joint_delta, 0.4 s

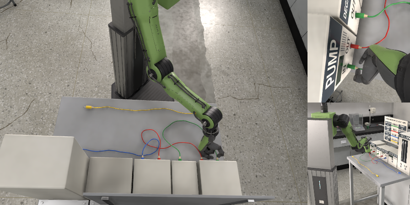R joints 28 10 65 -68 160, 661 -295 45, 86 6 -50, -45 -36 -82, 10, tips 17 29 107, 18 64 108, 6 44 71, -10 40 62. Torso joints 808. Base. Camera 547 -713 1008, -24 40 -88, 76 65 9

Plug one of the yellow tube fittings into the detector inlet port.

R449493634448413505t500497499i499505500m500500502r500500504 B500500501
